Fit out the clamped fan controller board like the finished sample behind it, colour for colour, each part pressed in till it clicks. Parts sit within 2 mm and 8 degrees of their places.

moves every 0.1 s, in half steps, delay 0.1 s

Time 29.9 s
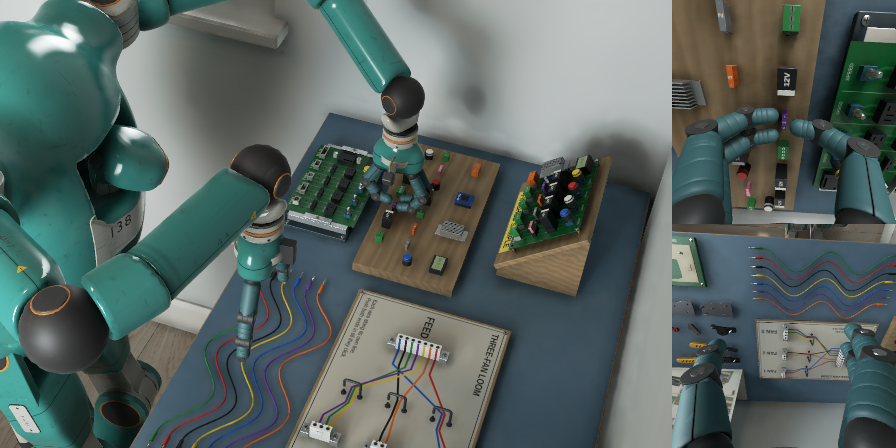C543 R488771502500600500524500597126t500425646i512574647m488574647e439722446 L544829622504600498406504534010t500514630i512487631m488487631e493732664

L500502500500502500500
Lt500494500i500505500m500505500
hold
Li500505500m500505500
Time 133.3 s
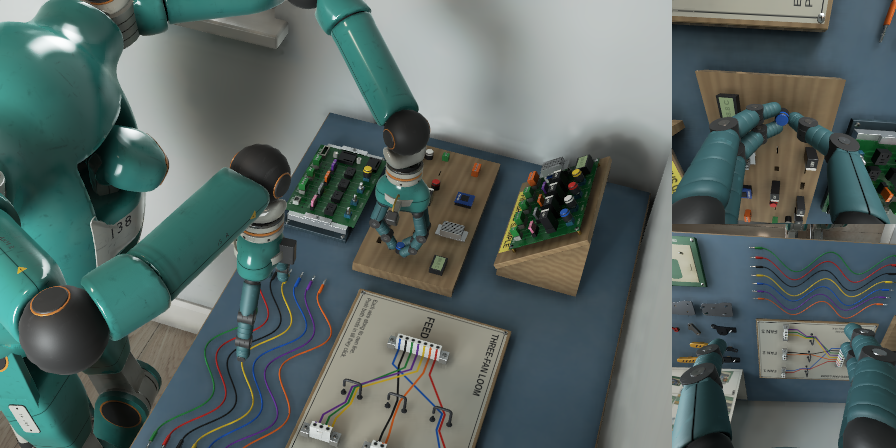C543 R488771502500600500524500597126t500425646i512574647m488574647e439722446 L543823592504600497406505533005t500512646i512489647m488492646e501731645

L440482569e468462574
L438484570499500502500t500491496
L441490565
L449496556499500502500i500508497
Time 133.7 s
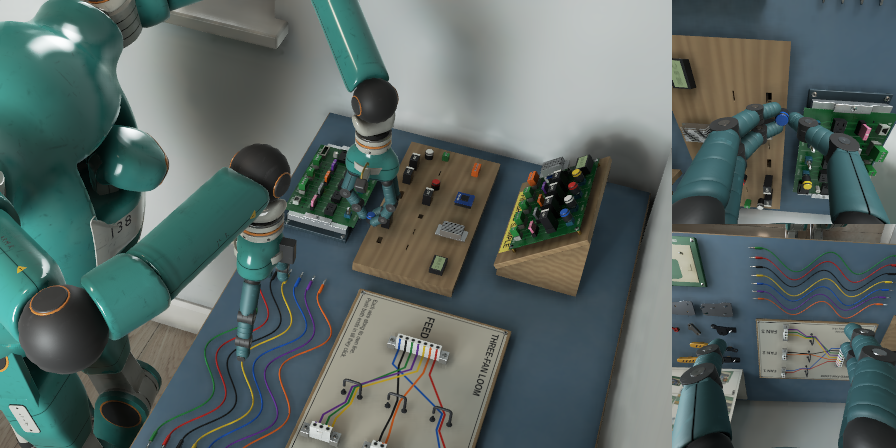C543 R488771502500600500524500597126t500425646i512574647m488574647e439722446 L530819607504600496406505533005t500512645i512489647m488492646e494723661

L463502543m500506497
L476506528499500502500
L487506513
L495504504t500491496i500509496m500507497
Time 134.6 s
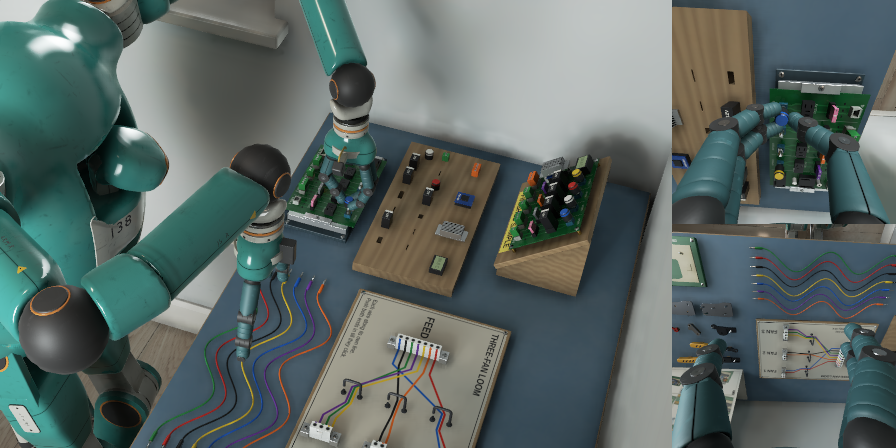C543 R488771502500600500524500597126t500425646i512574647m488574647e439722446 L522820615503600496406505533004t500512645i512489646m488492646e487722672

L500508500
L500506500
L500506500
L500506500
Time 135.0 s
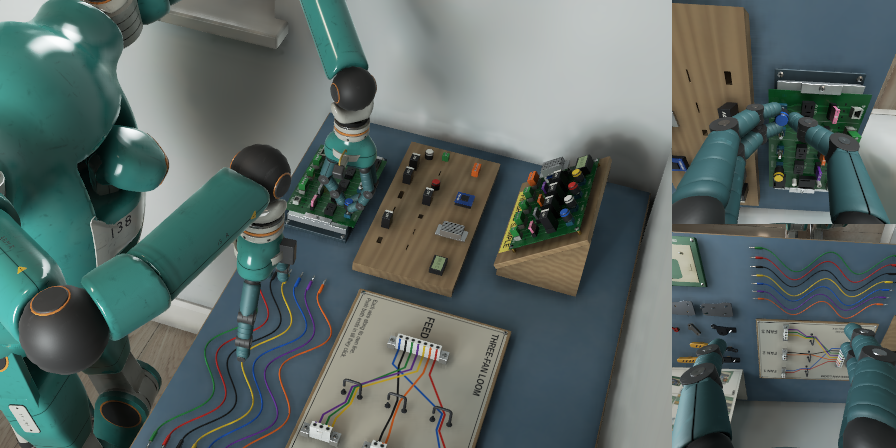C543 R488771502500600500524500597126t500425646i512574647m488574647e439722446 L522822615503600497406503533004t500512645i512489646m488492646e488723670

L500508500
L500508500
L500506500
L500504500
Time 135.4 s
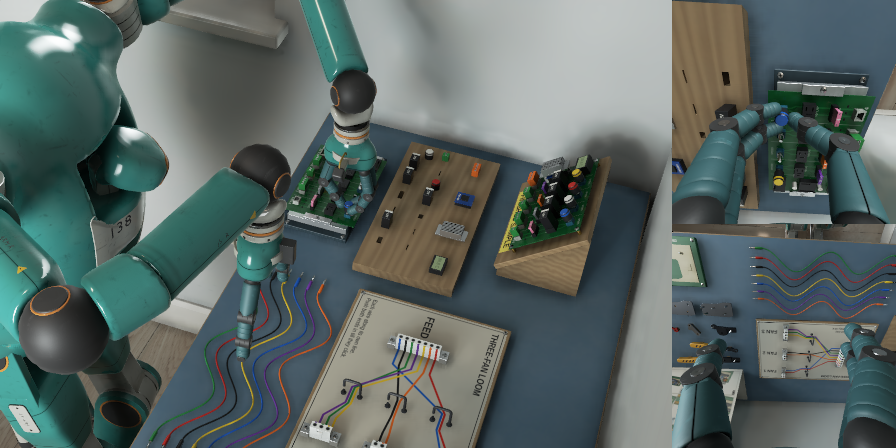C543 R488771502500600500524500597126t500425646i512574647m488574647e439722446 L522823615503600497406503533004t500512645i512489646m488492646e489723670

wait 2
Lt500495498i500505499m500503499
Lt500501500i500501500m500500501
Lt500502500i500498500m500498500
Lt500503500i500497500m500497500
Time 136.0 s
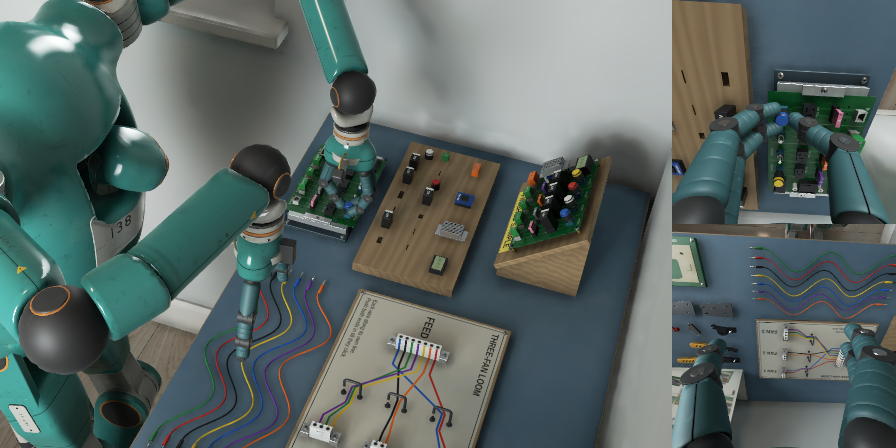C543 R488771502500600500524500597126t500425646i512574647m488574647e439722446 L522823615503600497406504533006t500513645i512488647m488491646e489724670

Lt500503500i500496500m500496500
Lt500503500m500496500
Li500497500
Li500499500m500496500
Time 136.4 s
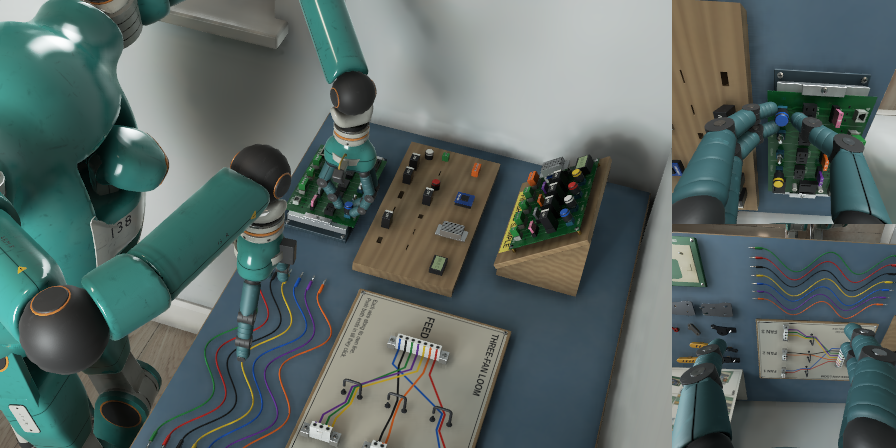C543 R488771502500600500524500597126t500425646i512574647m488574647e439722446 L522824615503600497406503533013t500517646i512484647m488488646e489724670

hold
hold
L500494500
L500482500
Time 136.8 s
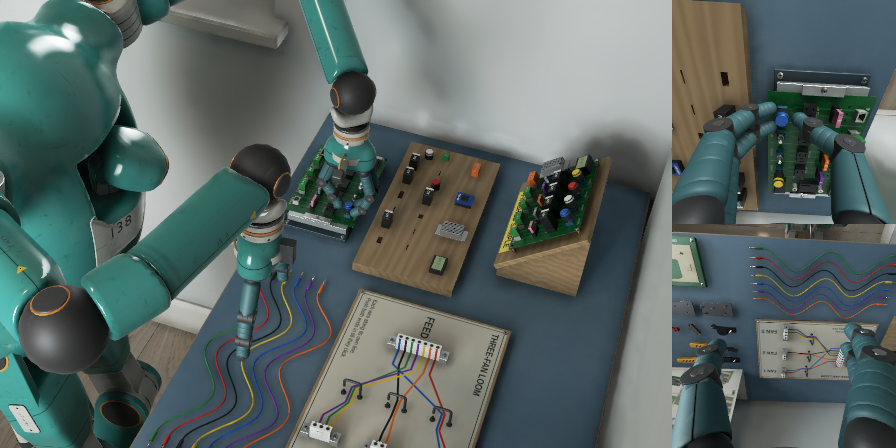C543 R488771502500600500524500597126t500425646i512574647m488574647e439722446 L522824615503600497406503533016t500517645i512484647m488484646e489724670

L502476501t500495500i500505500m500504500
L505478499501500498500
L506486497t500495500i500505500m500504500
L506496497503500499500t500495500i500506500m500504500e506492490
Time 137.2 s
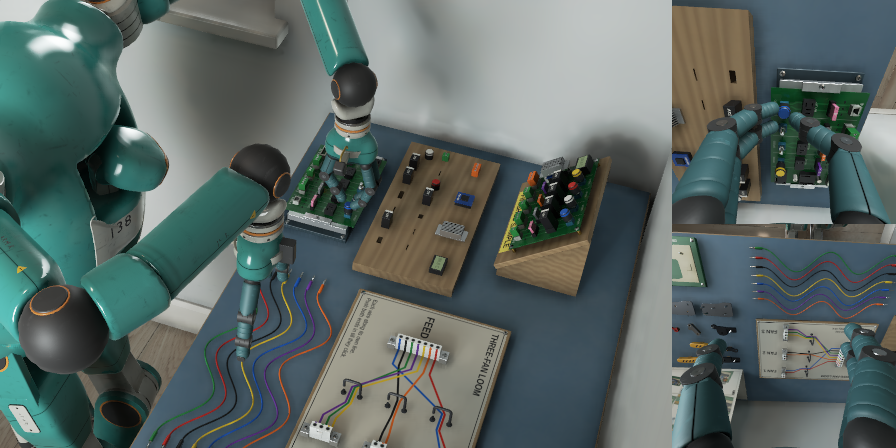C543 R488771502500600500524500597126t500425646i512574647m488574647e439722446 L523819615503600498406504533009t500513646i512487647m488487646e488722671

L506500497t500495500i500506500m500504500
Lt500495500i500506500m500504500
L500502500t500495500i500505500m500505500
L499506502m500505500
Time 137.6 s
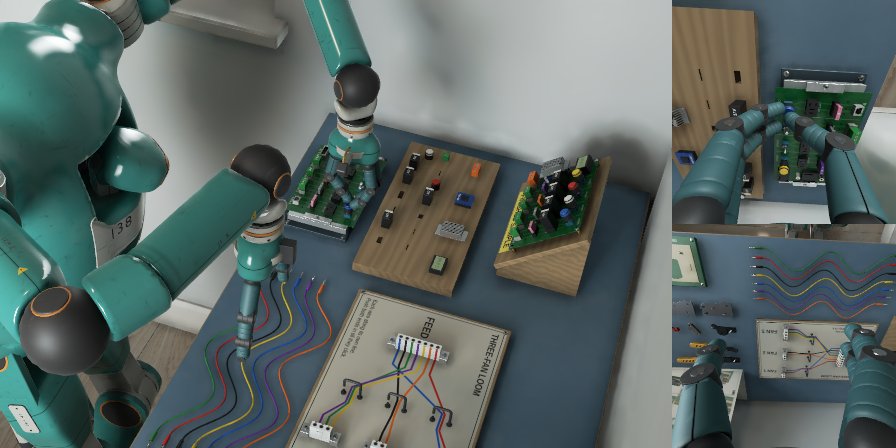C543 R488771502500600500524500597126t500425646i512574647m488574647e439722446 L524819615504600499406504533000t500508646i512493647m488491646e489721669

L499510502t500499499i500502499m500501500
L497514501t500495498i500505498m500503499
L496518502t500492497i500507497m500505498
L495522504t500490496i500509496m500508497
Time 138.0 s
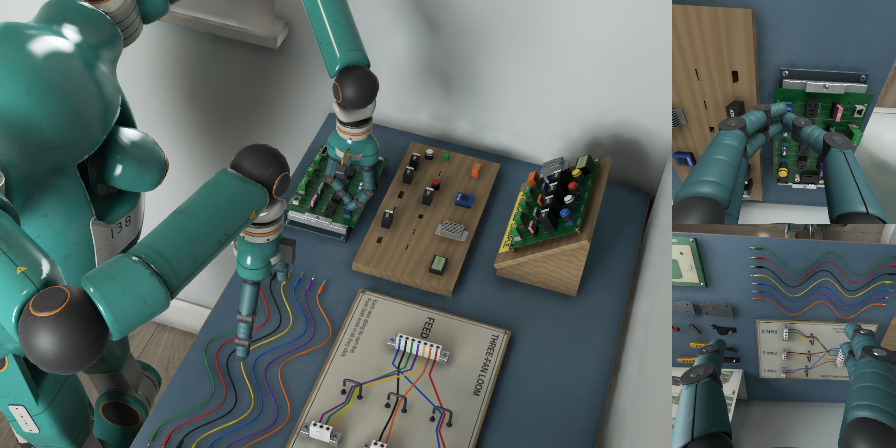C543 R488771502500600500524500597126t500425646i512574647m488574647e439722446 L524820615504600499406504533000t500504644i512495647m488494646e489721669

L497528505i500510496
L497528505
L497526505
hold
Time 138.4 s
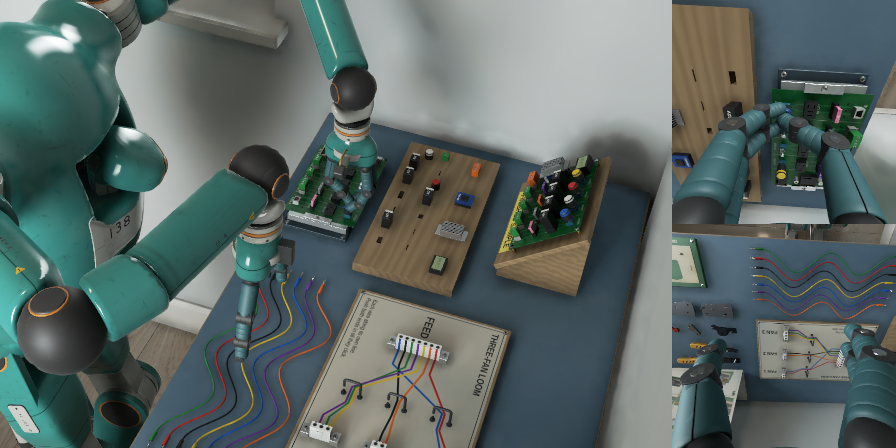C543 R487771502500600500524500597126t500425646i512574647m488574647e439722446 L523821615504600498406505533000t500500642i512494647m488495646e489722670

hold
L500512504
L500500507502502501500m500506497
L508488514500514500500t500501500i500505497m500502498
L519476527500526500500t500511502i500495499m500493500
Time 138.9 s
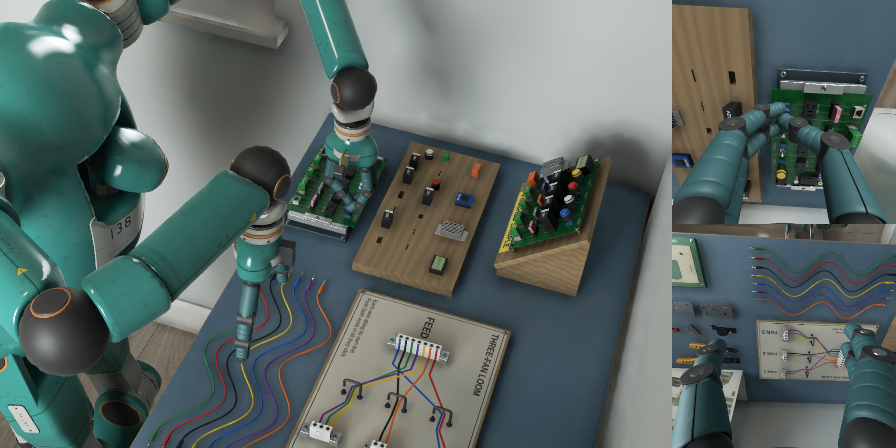C543 R488772502499600500524500597126t500425646i512574647m488574647e440722446 L523821615504600498406504534000t500501643i512494648m488495646e489722670

L538474550500540500500t500518502i500488499m500487501
L558482567500550500500i500486500
L570490578502548501500i500490500e490506513
L573494581500546500500m500496500e496508507
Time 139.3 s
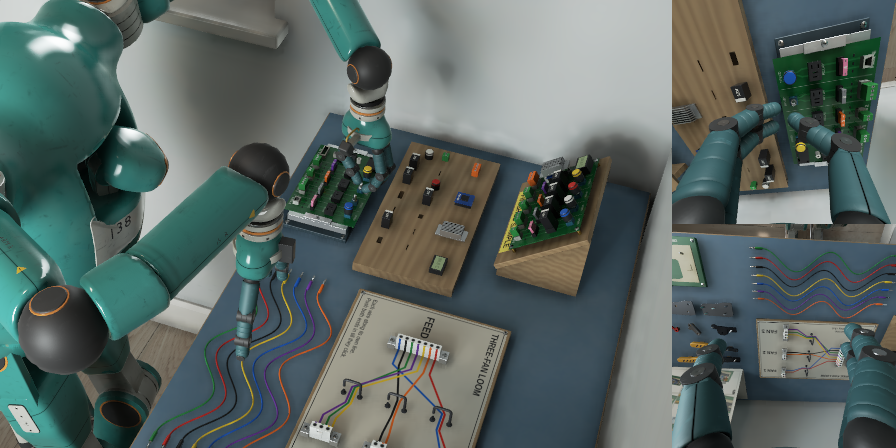C543 R488771502500600500524500597126t500425646i512574647m488574647e439722446 L531816625503600497419504558012t500515645i512486646m488485647e485721675

L573496581500544500500
L572504582500544500500t500501500
L574506583498546499500
L569514580500546500500
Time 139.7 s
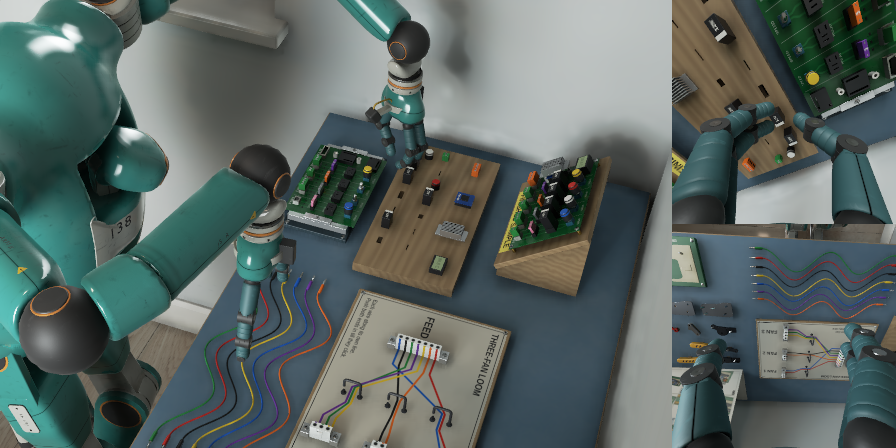C543 R488771502500600500524500597126t500425646i512574647m488574647e439722446 L547815643502600496442504581020t500519645i512482646m488482647e485725675

L560522568501548498500
L548528552499546497500
L531528534501534498500
L515526518501520498500
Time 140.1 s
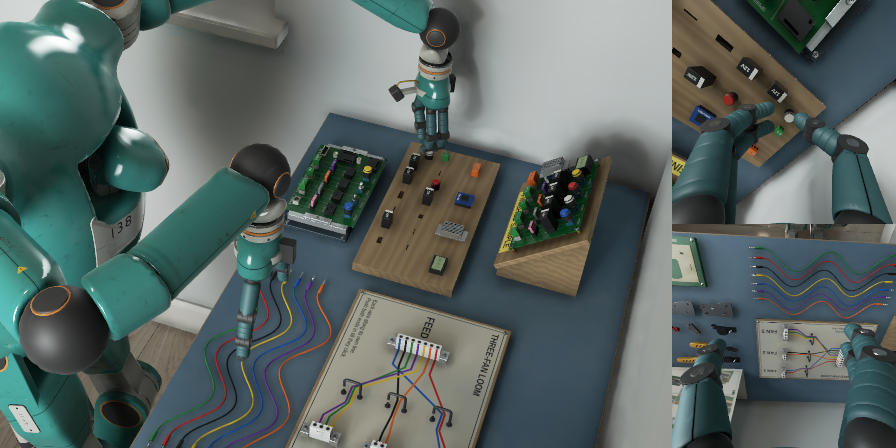C543 R488771502500600500524500597126t500425646i512574647m488574647e439722446 L560819657501600495473505596021t500520645i512481646m488482647e490735671

L506516506501510498500
hold
hold
hold
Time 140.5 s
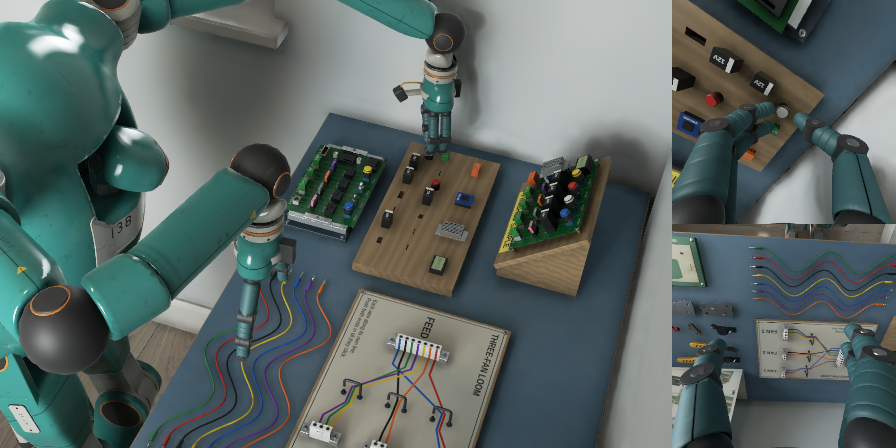C543 R488771502500600500524500597126t500425646i512574647m488574647e439722446 L562822660501600495482505598021t500520645i512481646m488481647e491739668

L500512500
L498524499501498498500e504506493
L498524499
L500514500t500496500i500504500m500504500
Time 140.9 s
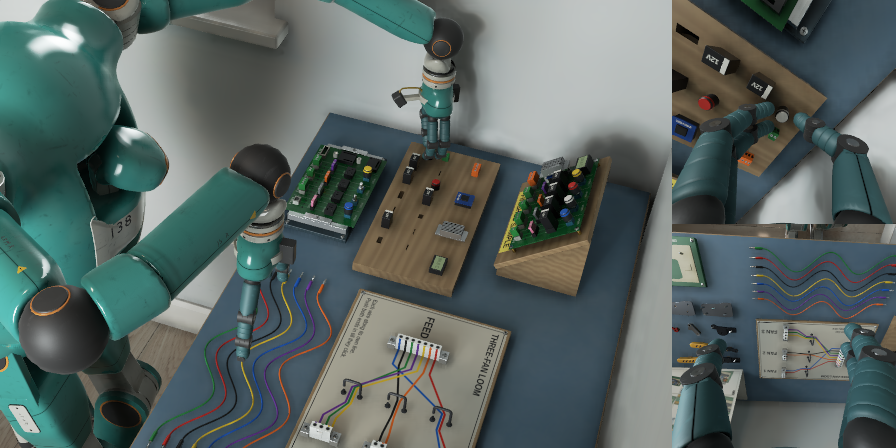C543 R488771502500600500524500597126t500425646i512574647m488574647e439722446 L562826660502600496482504598021t500520645i512481646m488481647e491740668

L497512501t500495500m500505500
L500504500i500504500m500505500
Lt500495500i500504500m500505500
Lt500495500i500504500m500505500
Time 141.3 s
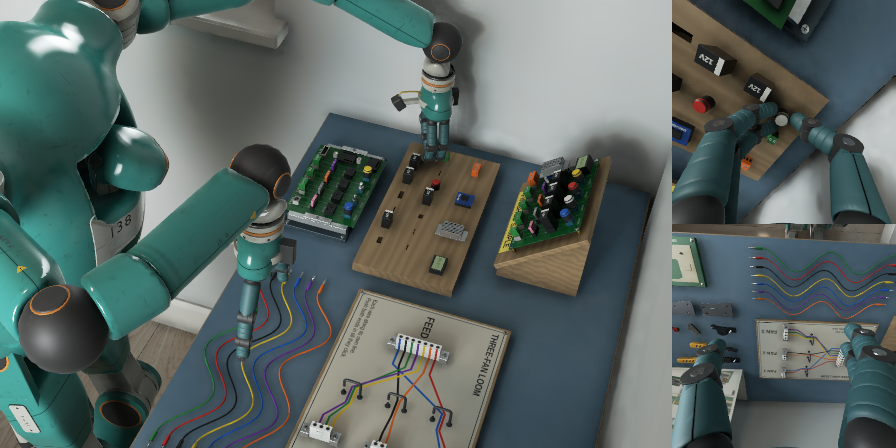C543 R488771502500600500524500597126t500425646i512574647m488574647e439722446 L562827660502600496481504598012t500515645i512485646m488486647e492741667

Li500504500m500505500
Lt500501500i500499500m500506500
Lt500498499i500502499m500502499
Lt500493497i500505498m500504498
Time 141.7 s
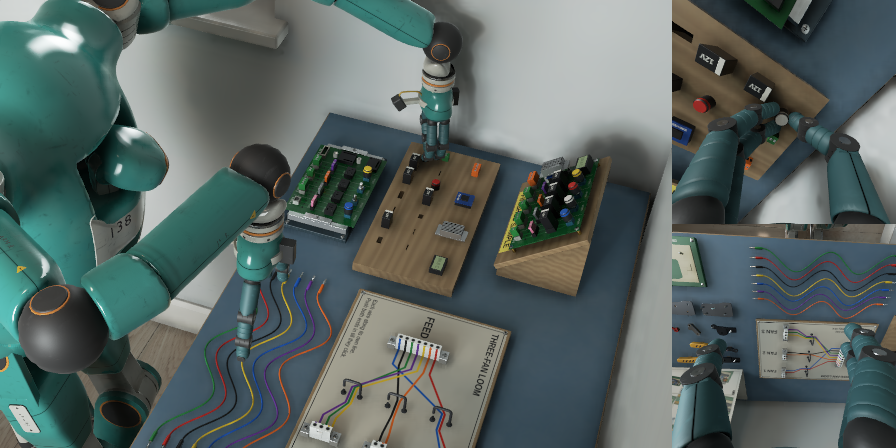C543 R488771502500600500524500597126t500425646i512574647m488574647e439722446 L562827660502600496481504598008t500514646i512487647m488490647e492741667

L500500500t500491497i500506498m500505497
L500488500
L498472499500498500500i500506498m500506497
L494458494500490500500
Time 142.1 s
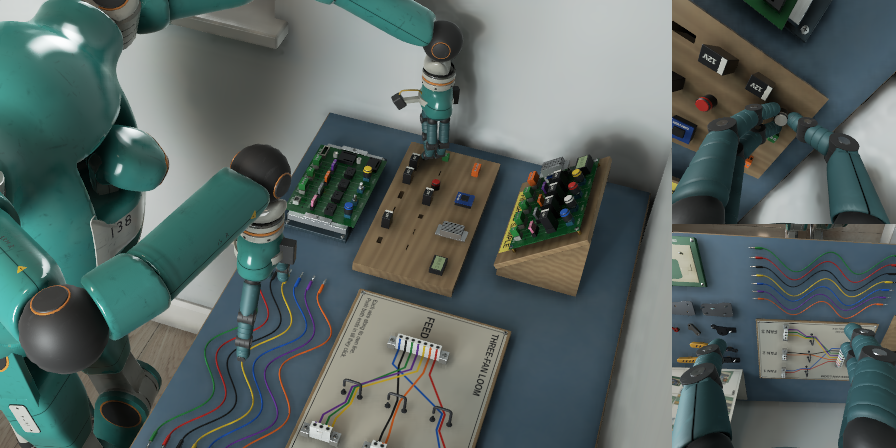C543 R488771502500600500524500597126t500425646i512574647m488574647e439722446 L562825660502600496481504598005t500511645i512488646m488490646e492740668

L488452488500480500500t500493497
L478458478499472502500i500506498
L467466466499466502500t500492497
L456478457502462501500i500507498m500506498
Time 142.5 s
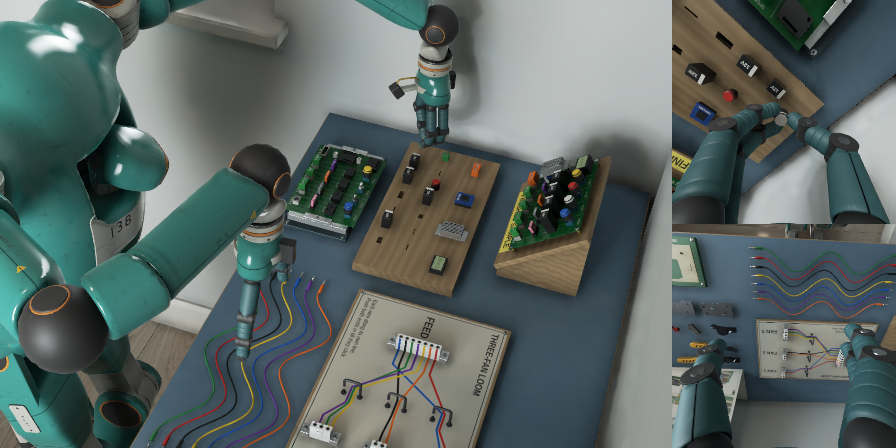C543 R488771502500600500524500597126t500425646i512574647m488574647e439722446 L558816656502600496465505594005t500511645i512488646m488491646e489733672

L448486451502462501500e482460519
L443494443499462502500e483464513
L441500442499462502500t500492496i500507497m500507497
L441502439499460502500t500491496
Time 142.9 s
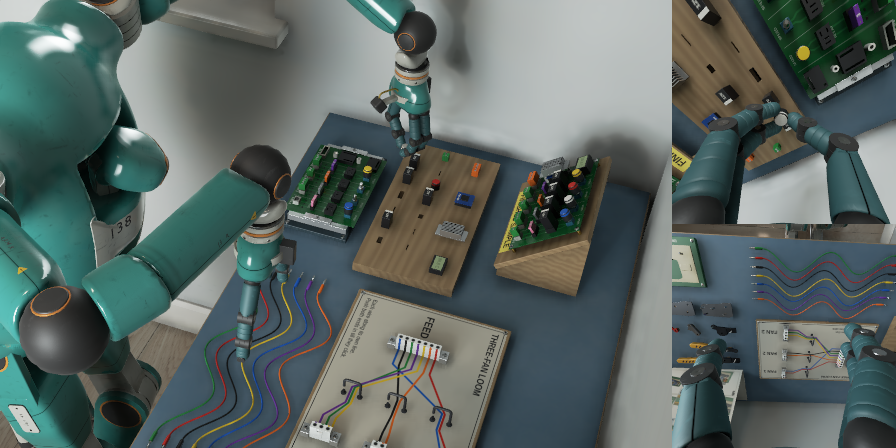C543 R488771502500600500524500597126t500425646i512574647m488574647e439722446 L547813645503600497441504580005t500511645i512488647m488491646e485725676

L436512439499460502500
L441514442500462500500
L447516448500462500500i500508497
L453518454497462501500t500491496
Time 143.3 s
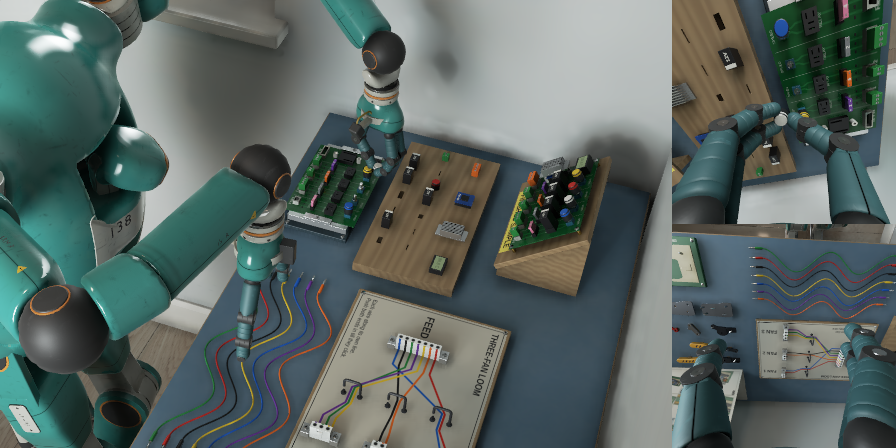C543 R488771502500600500524500597126t500425646i512574647m488574647e439722446 L534816632504600498420504560004t500511645i512488646m488491646e483721677

L460518462499462502500m500507497
L472518472499466502500e510498487
L483516481500474500500
L491508492500484500500
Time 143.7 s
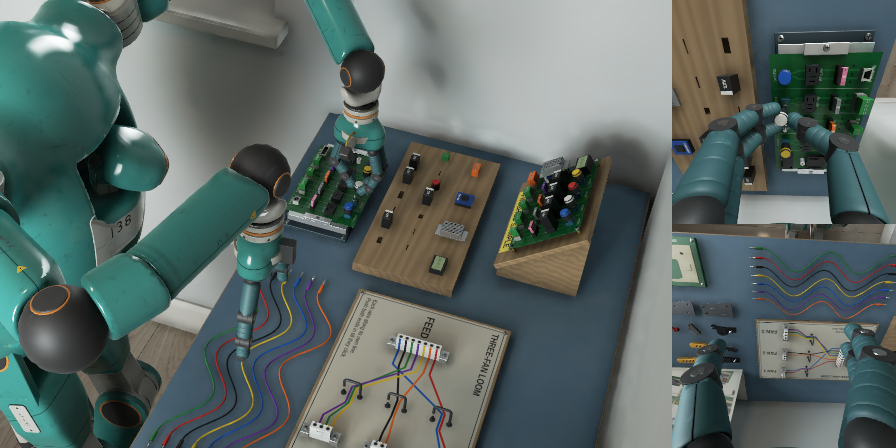C543 R488771502500600500524500597126t500425646i512574647m488574647e439722446 L526820624504600498407504538004t500511645i512488646m488491646e484721675

L497502498
hold
hold
L499504502496500500500
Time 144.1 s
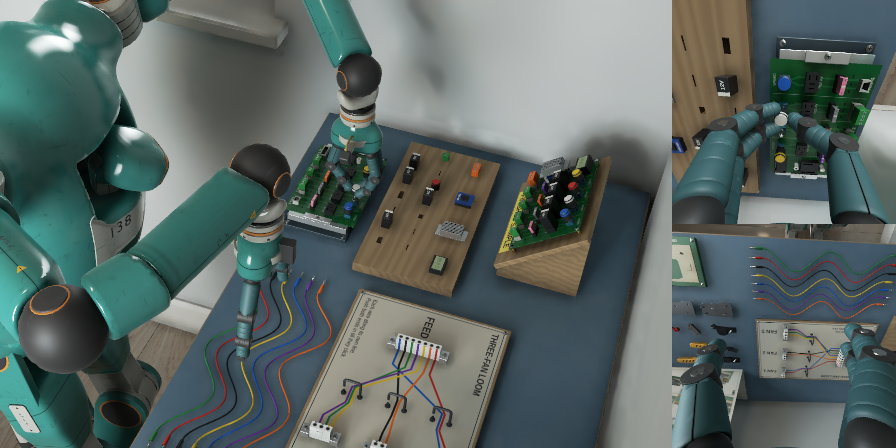C543 R488771502500600500524500597126t500425646i512574647m488574647e439722446 L525820624504600498406504533004t500511645i512488646m488491646e485721674

L499506502494500499500
L499506502
L500506500498502499500
L500508500
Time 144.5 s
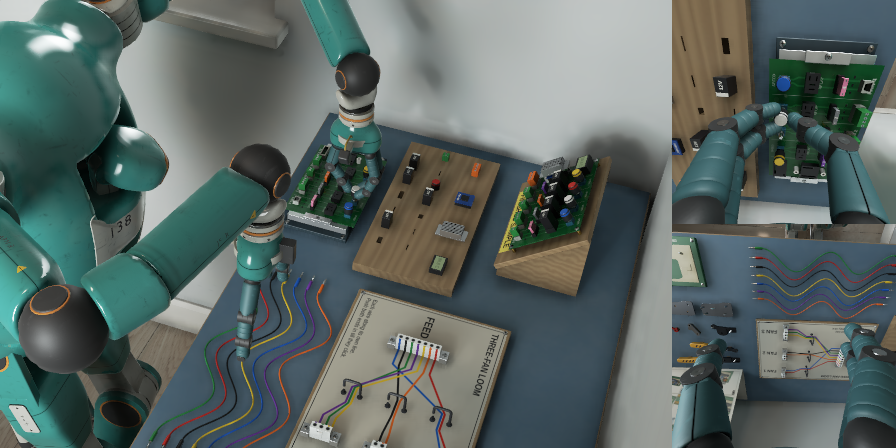C543 R488771502500600500524500597126t500425646i512574647m488574647e439722446 L525821624504600495406506533004t500511645i512488646m488491646e484722676

L500508500
L500506500
L500506500
L500506500
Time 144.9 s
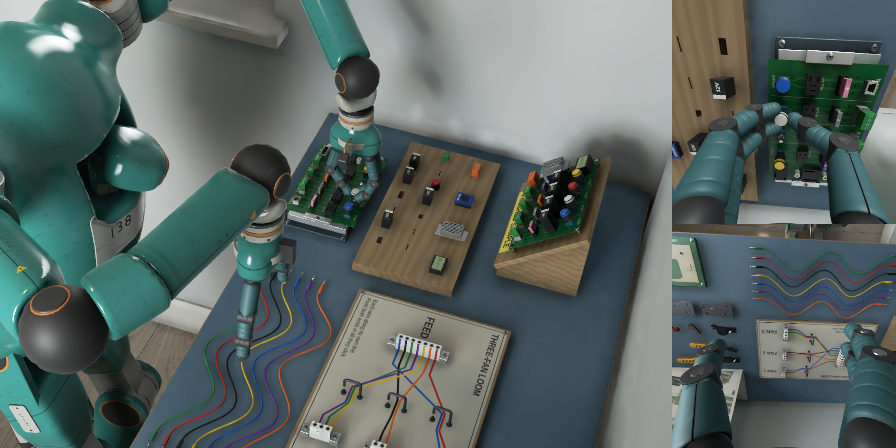C543 R488771502500600500524500597126t500425646i512574647m488574647e439722446 L525823624505600495406506534004t500511645i512488646m488491646e484722675

L500506500
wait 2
Lt500495498i500504498m500503499
Lt500501500i500501500m500501500
Lt500502500i500498500m500498500
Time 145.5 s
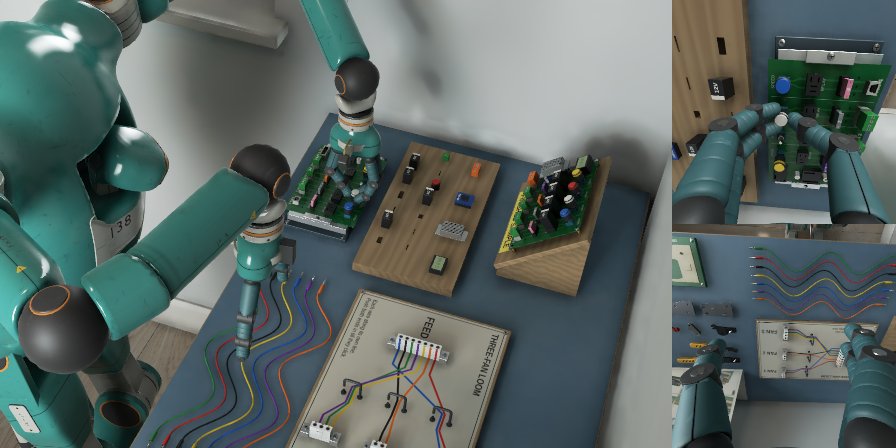C543 R488771502500600500524500597126t500425646i512574647m488574647e439722446 L525823624505600495406506534004t500511645i512488646m488491646e485723675

Lt500503500i500497500m500497500
Lt500503500i500496500m500496500
hold
Lt500502500m500496500
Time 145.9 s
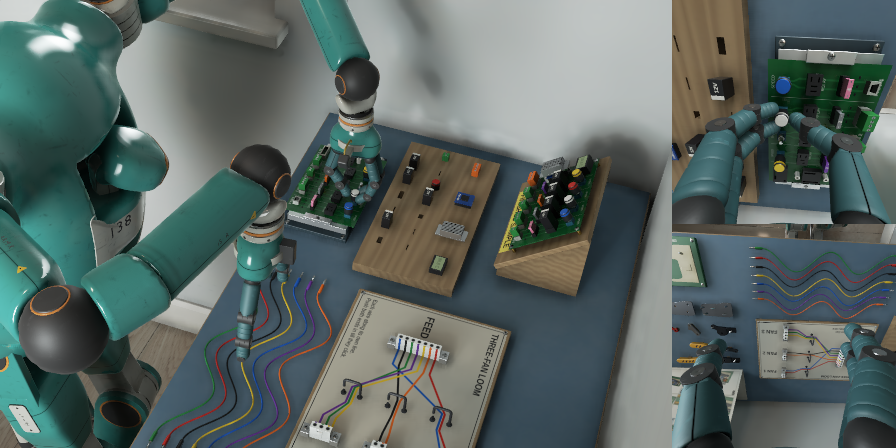C543 R488771502500600500524500597126t500425646i512574647m488574647e439722446 L525824624504600495406506534010t500515645i512486646m488488646e485723675

Lt500502500
L500492500
L500480500
L501476498t500495500i500504500m500504500
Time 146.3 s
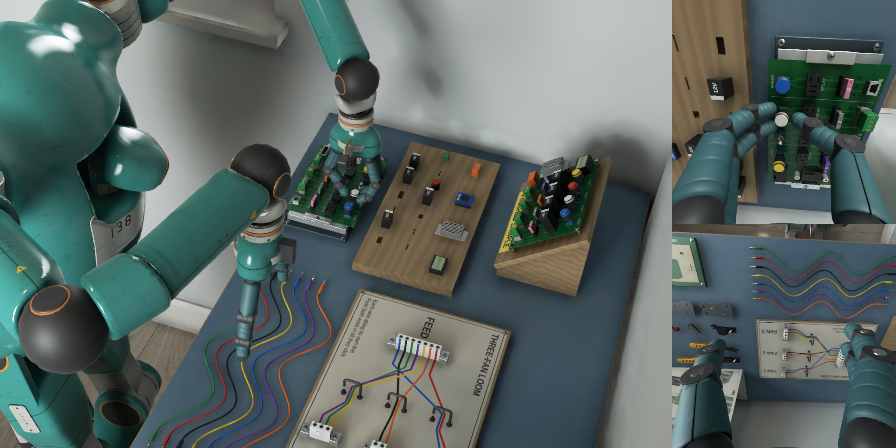C543 R488771502500600500524500597126t500425646i512574647m488574647e439722446 L525823624504600495406506534015t500517645i512484646m488485646e485723675

L505480496504500500500t500495500
L509488496i500505500
L509494496504500500500t500495500i500505500m500504500
L505500499503500502500t500495500i500505500m500504500
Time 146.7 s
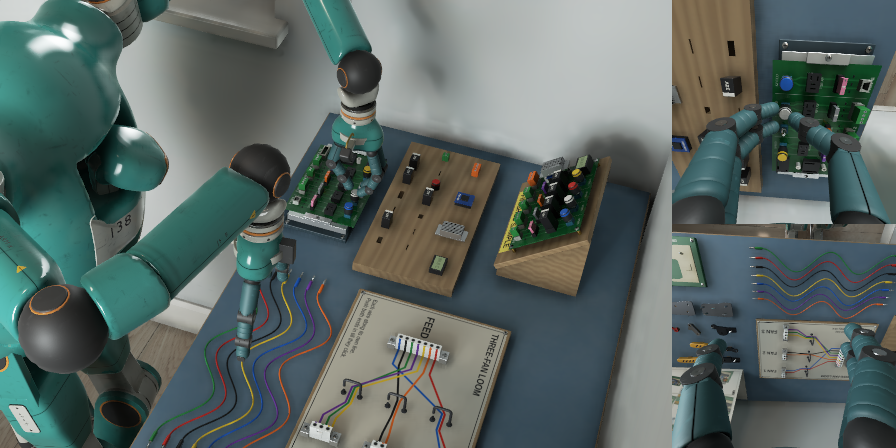C543 R488771502500600500524500597126t500425646i512574647m488574647e439722446 L526819623504600496406505534008t500513645i512487646m488488646e484721675

Li500505500m500504500
L500504500t500495500i500505500m500504500
L500506500i500505500m500504500
L500508500t500499500i500501500m500501500
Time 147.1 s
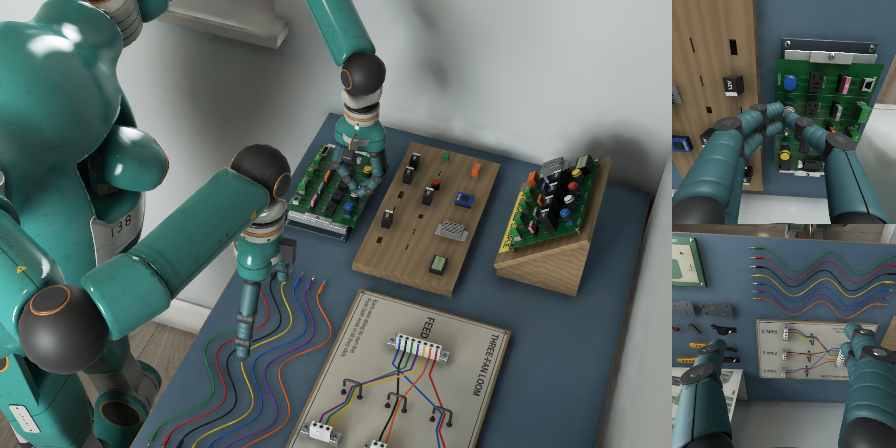C543 R488771502500600500524500597126t500425646i512574647m488574647e439722446 L527819623504600498406504534000t500508645i512493647m488492646e485721674

L499510502t500496498i500503499m500503499
L497514501t500493497i500506498m500506498
L496518502t500490496i500509496m500508497
L498520503
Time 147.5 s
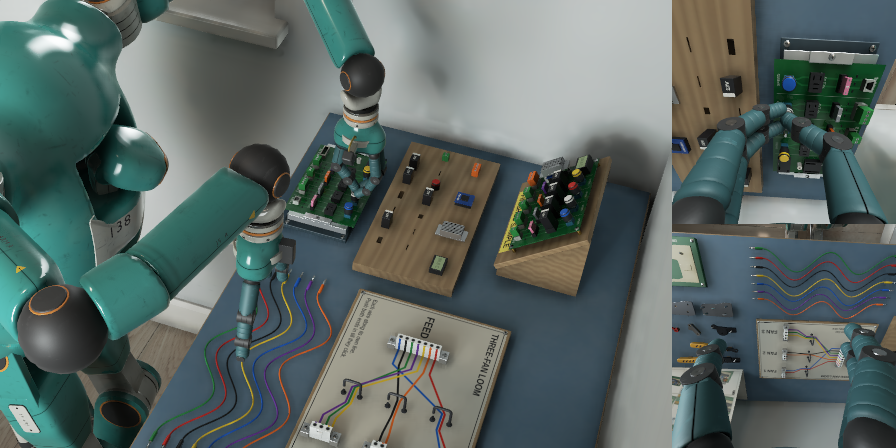C543 R488771502500600500524500597126t500425646i512574647m488574647e439722446 L526820623504600498406504534000t500504644i512495646m488495646e485722674

L498524503
L498526503t500493497
L498530503
hold
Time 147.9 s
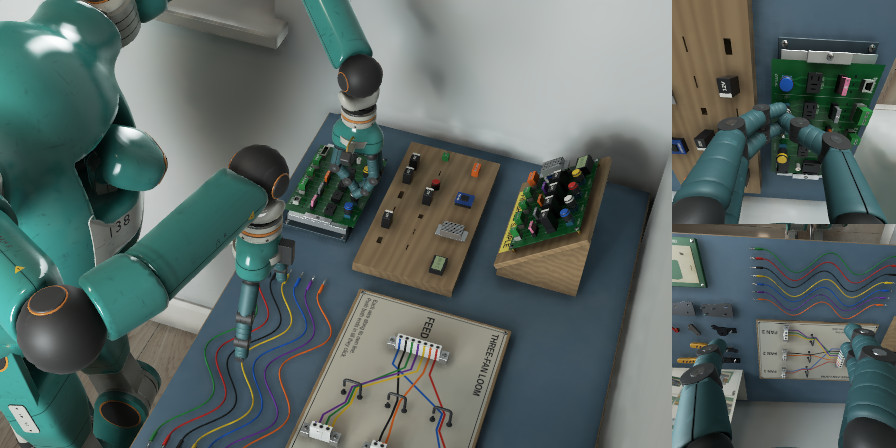C543 R487771502500600500524500597126t500425646i512574647m488574647e439722446 L526821623504600498406505534000t500502643i512495646m488495646e485722674

L500530504
hold
hold
L500516504
L501502505t500495498i500508496e500494500
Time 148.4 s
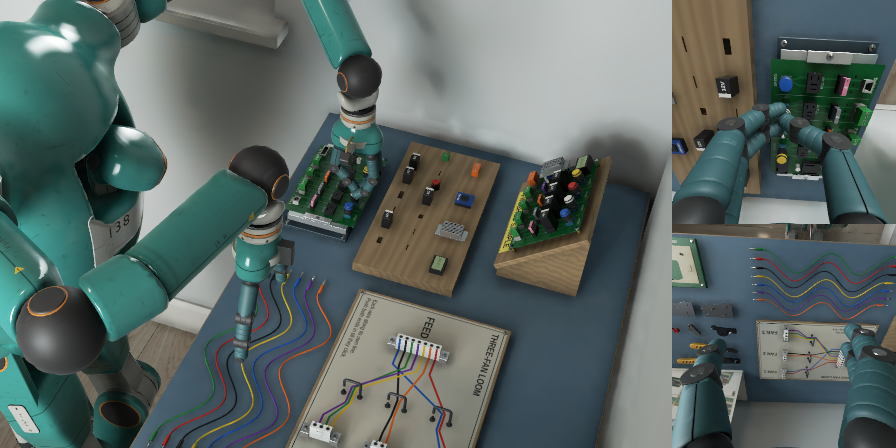C543 R487772502500600500524500597126t500425646i512574647m488574647e439722446 L526821623504600498406505534000t500501642i512494647m488495646e485722674

L511488513497508501500t500499500i500504498m500502498e491490507
L525476529496518500500t500509502i500495499m500494500e484490516
L546474555493524500500t500516502i500489500m500488501
L560488571492528502500t500515502i500488501
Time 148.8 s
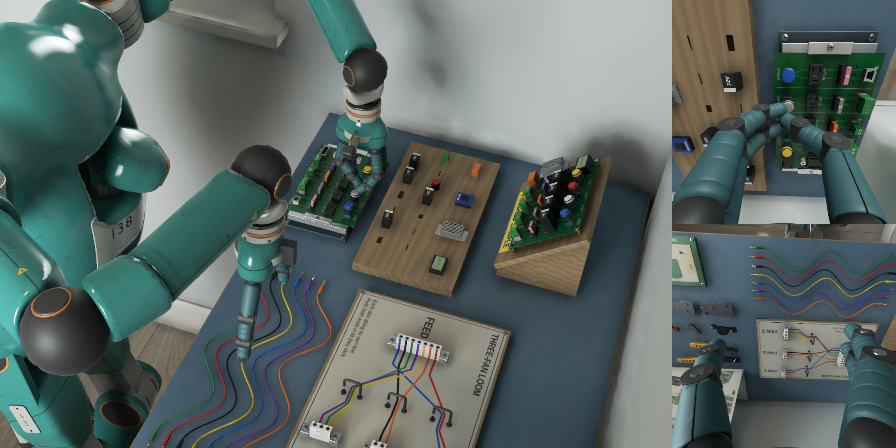C543 R488771502500600500524500597126t500425646i512574647m488574647e439721446 L529818626504600496408505540000t500503643i512494646m488494646e484721676

L572492578492528502500m500492501
L577494578490528501500
L574498579491526499500
L570502578491526499500
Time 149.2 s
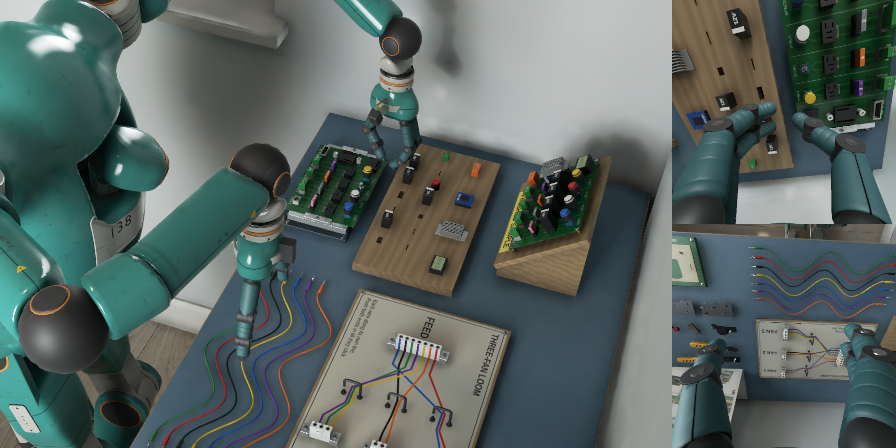C543 R488771502500600500524500597126t500425646i512574647m488574647e439721446 L543815642500599489418507557017t500518645i512483647m488483647e482725679

L563504570492526498500e527538474
L556508559492524498500e529538466
L541510541495522497500
L522512525497518498500
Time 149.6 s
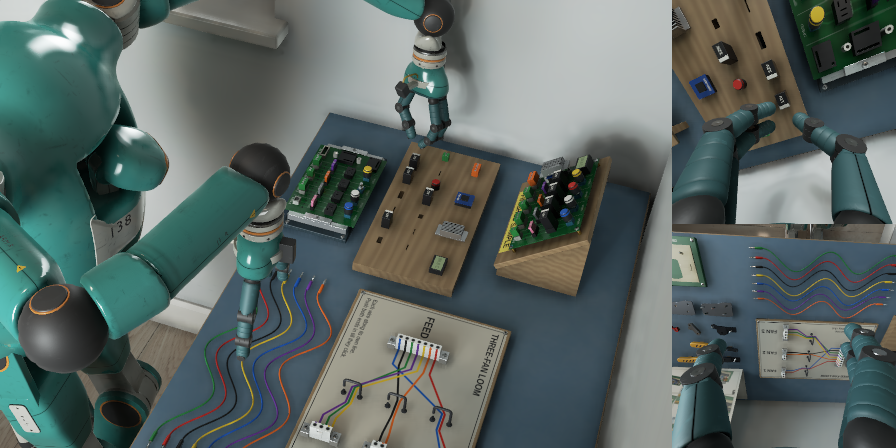C543 R488771502500600500524500597126t500425646i512574647m488574647e439721446 L557816657498598482430512570018t500518645i512483647m488483647e488733673

L511506513
L503504506500502500500
hold
L501502498500500500500
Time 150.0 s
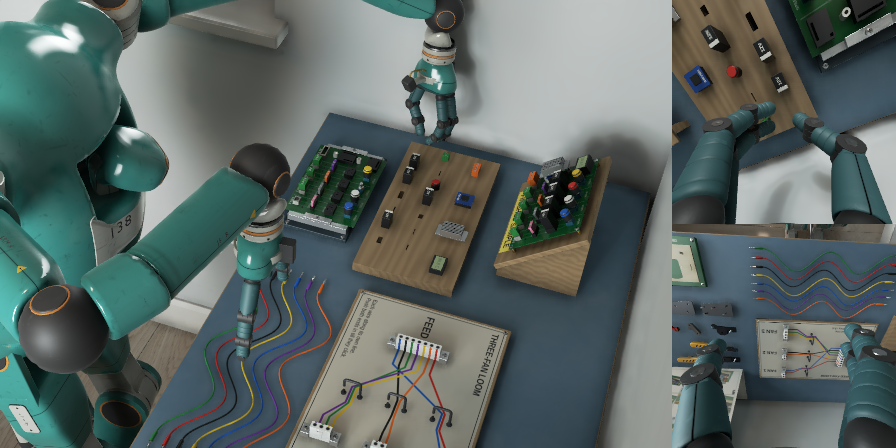C543 R488771502500600500524500597126t500425646i512574647m488574647e439722446 L560817661498598480436514576018t500518645i512483647m488483647e490738670

B501500500
B509499500
B520498500
B527497500
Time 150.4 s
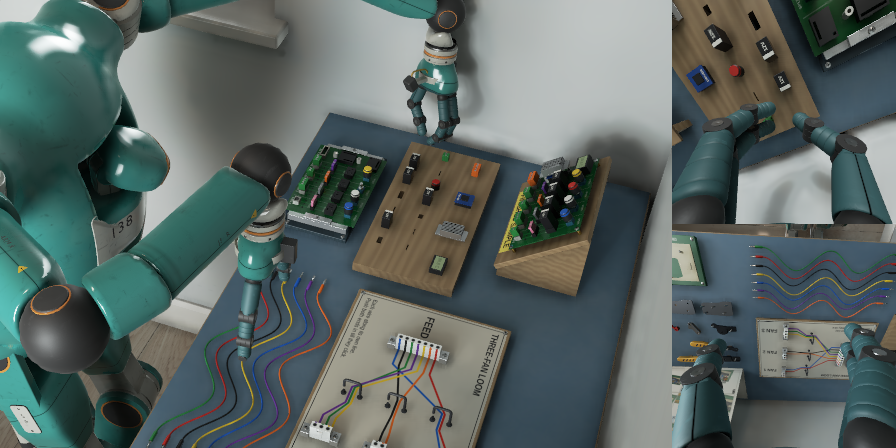C543 R489771502500600500524500597126t500425646i512574647m488574647e441722446 L561817660498598480436514576018t500518645i512483647m488483647e491738670

L507506497 B522498500
hold
hold
hold
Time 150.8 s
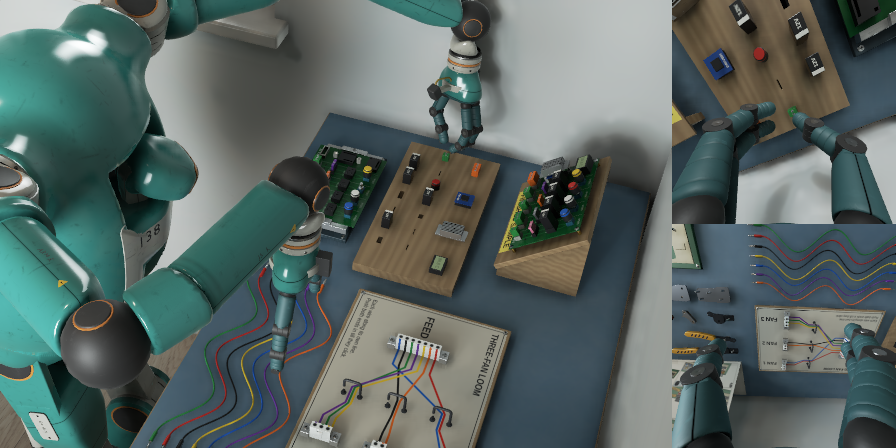C543 R498772498499600500524500597126t500425646i512574647m488574647e449722443 L570818657497598480436513576018t500518645i512483647m488483647e500738667

hold
hold
hold
hold
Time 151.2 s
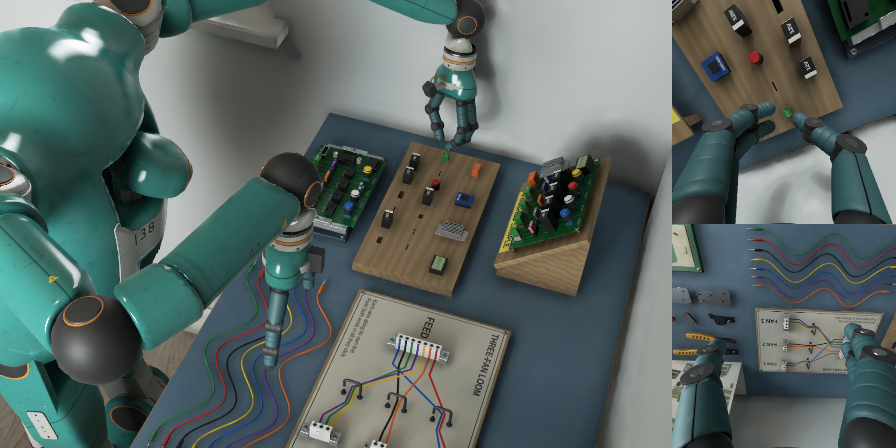C543 R497772499500600500524500597126t500425646i512574647m488574647e448722443 L569818657497598480436513576018t500518645i512483647m488483647e499738667

hold
hold
hold
L501500498
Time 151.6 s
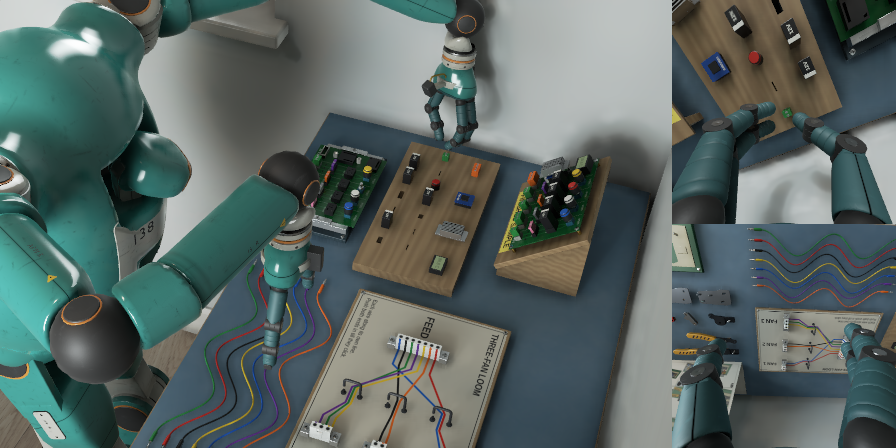C543 R497771499500600500524500597126t500425646i512574647m488574647e448722443 L569817657498598480436514576018t500518645i512483647m488483647e499738667

R500498500 L500500500
L500512500
L500526500
L500528500
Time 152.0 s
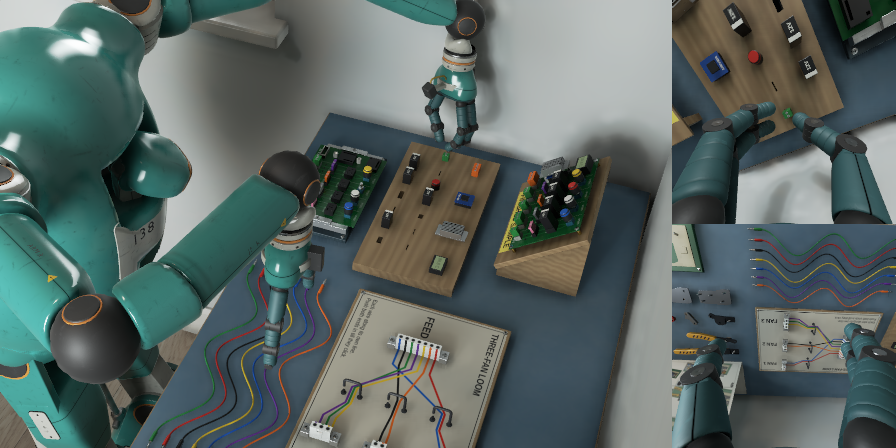C543 R497771499500600500524500597126t500425646i512574647m488574647e448721443 L569819657497598480436514576018t500518645i512483647m488483647e499738667

L500520500
L500510500
hold
hold
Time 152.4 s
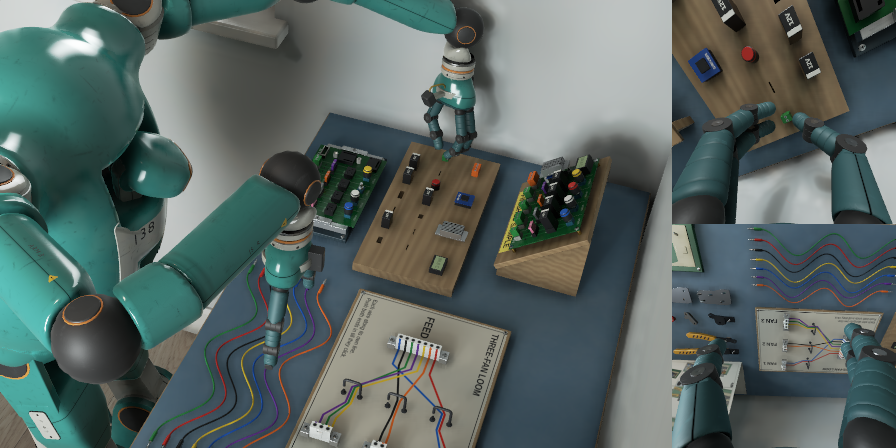C543 R497771499500600500524500597126t500425646i512574647m488574647e448722443 L569822657498598480436514576018t500518645i512483647m488483647e500741666

hold
L500514500500502500500
L500526500500504500500
L500524500
L502514501t500496500i500505500m500505500
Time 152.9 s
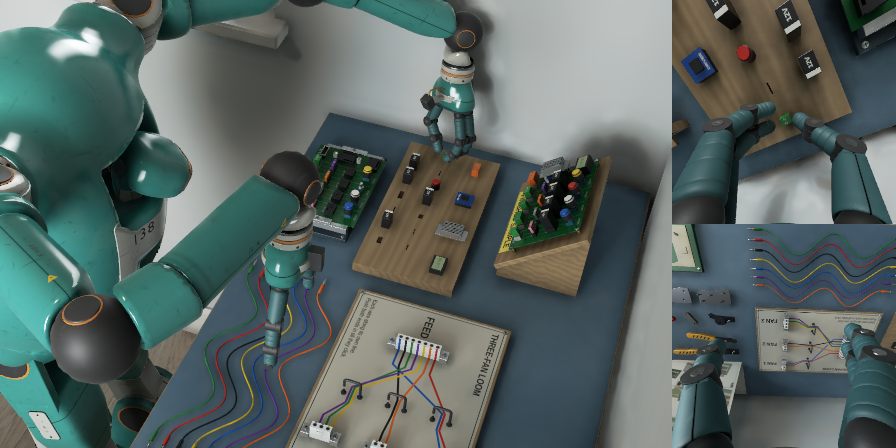C543 R497771499500600500524500597126t500425646i512574647m488574647e448722443 L569825657497598480437514577018t500518645i512483647m488483647e500743665

Lt500495500m500506500
L498506499i500506500
Lt500496500i500506499m500506499
Lt500496501i500506500m500506500
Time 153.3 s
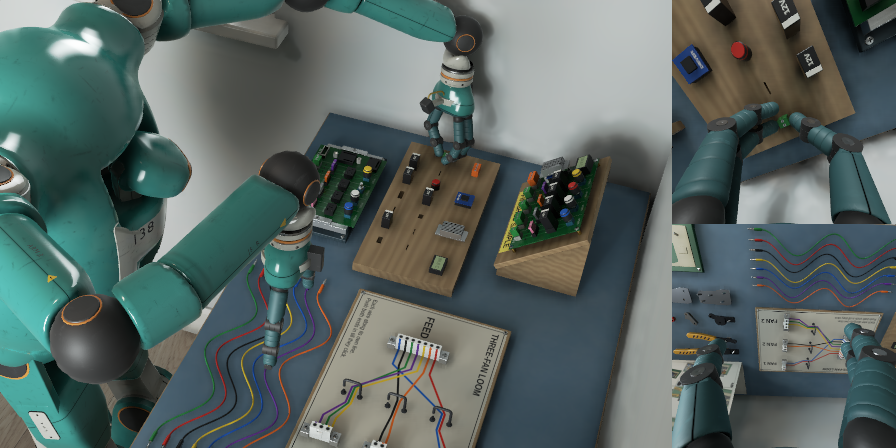C543 R497771499500600500524500597126t500425646i512574647m488574647e448722443 L569827657497598480437514577010t500514645i512487647m488487647e500745664

L501504498t500501501i500505500m500501500
Lt500501500i500505500
Lt500497499i500501499m500504498
Lt500493497i500502498m500507497
